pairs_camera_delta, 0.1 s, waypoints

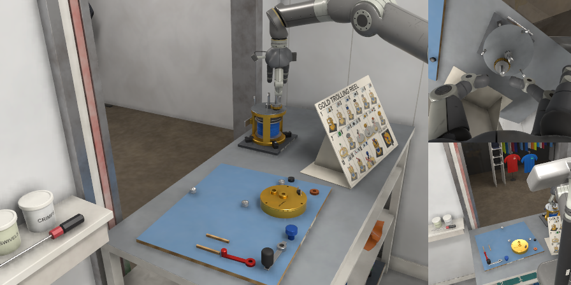R 246 -195 1606, 4 91 42, 11 -42 90, 38, tips 0 -32 158, 30 124 157, 0 29 160, -30 121 160. Base. Camera 1522, -4 -91 -41

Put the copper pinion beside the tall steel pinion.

position x=+25 y=-17 z=-99 rotation rx=+1.2 ry=+19.9 rz=+10.6 grip=+1 thumb thumb_x=+0 thumb_y=+0 thumb_z=+0 index index_x=+0 index_y=+0 index_z=+0 middle middle_x=+0 middle_y=+1 middle_z=+0 ring ring_x=+0 ring_y=+4 ring_z=-4 | base forward=+0 left=+0 turn_left=+0.0
